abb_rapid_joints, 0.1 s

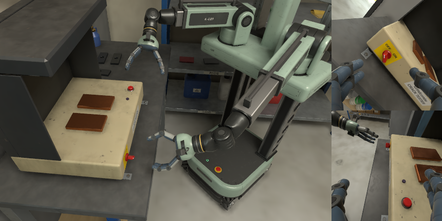R joints 23 94 13 51 -73 7, 592 -205 229, 59 56 -58, 75 -65 14, 126, tips 0 -76 145, 12 74 147, -12 74 147. L joints 8 76 166 72 -50 50, 774 87 106, 65 -65 -39, -24 -67 70, 80, tips 0 49 146, 12 -49 147, -12 -48 147. Torso joints 694. Camera 1079 495 775, -48 -55 -68, -77 64 2
T_ROB_R: MoveAbsJ [23.3,93.6,12.9,51.4,-73.3,7.1], vmax, fine, tool0;
T_ROB_R: g_MoveTo 126.1;
T_ROB_R: Set_thumb [0.0,-75.7,145.4];
T_ROB_R: Set_index [11.5,74.1,146.7];
T_ROB_R: Set_middle [-11.5,74.1,146.8];
T_ROB_L: MoveAbsJ [7.6,76.0,166.1,71.6,-50.2,50.5], vmax, fine, tool0;
T_ROB_L: g_MoveTo 80.2;
T_ROB_L: Set_thumb [0.0,49.0,146.0];
T_ROB_L: Set_index [11.5,-48.6,147.5];
T_ROB_L: Set_middle [-11.5,-48.0,147.4];
Set_torso [693.6];

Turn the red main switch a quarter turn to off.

T_ROB_R: Set_thumb [0.0,-75.3,145.1];
T_ROB_R: Set_index [11.5,73.5,146.2];
T_ROB_R: Set_middle [-11.5,73.4,146.6];
T_ROB_L: MoveAbsJ [8.1,77.9,157.8,66.1,-51.6,55.3], vmax, fine, tool0;
T_ROB_L: g_MoveTo 126.1;
T_ROB_L: Set_thumb [0.0,72.0,146.0];
T_ROB_L: Set_index [11.5,-69.3,147.1];
T_ROB_L: Set_middle [-11.5,-74.1,146.0];
